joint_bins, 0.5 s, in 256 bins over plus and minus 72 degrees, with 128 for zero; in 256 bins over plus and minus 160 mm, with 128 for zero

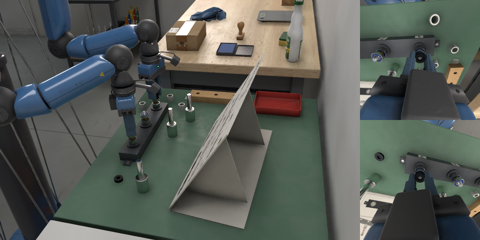R joints -37 -1 107 0 -106 -165, 356 -6 91, 0 0 -100, -37 93 0, 24. L joints 0 -11 117 0 -106 165, 363 215 89, 0 0 -100, 27 96 0, 24. Torso joints 761. Base. Camera 743 -810 669, -23 81 -54, 97 24 -7

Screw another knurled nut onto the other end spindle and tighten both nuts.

128 128 128 128 128 126 1 128 128 129 128 128 130 1 128 128 128 128
